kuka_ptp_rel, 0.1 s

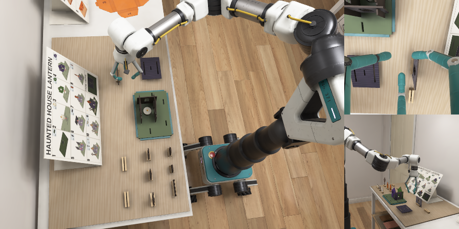R joints 46 52 -54 95 65 -91 64, 566 -362 124, -1 2 -100, 88 -48 -1, 46, tips 0 -29 199, 26 14 200, -25 15 200. Torso joints 504. Base. Camera 573 191 1174, -16 -31 -94, -98 14 12

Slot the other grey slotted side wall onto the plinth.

PTP_REL {A1 1.09, A2 -0.42, A3 -0.64, A4 -2.59, A5 0.06, A6 0.59, A7 -7.43}
GRIP(46.1)
